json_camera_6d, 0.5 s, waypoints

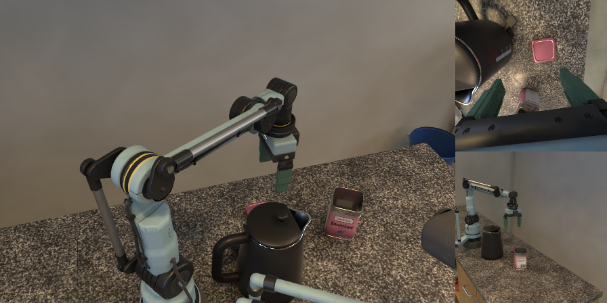R 105 46 935, 0 75 66, -28 -63 72, 94. Camera 862, 0 -75 -66
{"arm": {"position": [0.105, 0.046, 0.935], "rotation": [-0.961, 0.182, -0.209, -0.277, -0.631, 0.725], "gripper": 0.094}}

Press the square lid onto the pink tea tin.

{"arm": {"position": [0.092, 0.108, 1.045], "rotation": [-0.961, 0.181, -0.209, -0.276, -0.636, 0.721], "gripper": 0.094}}
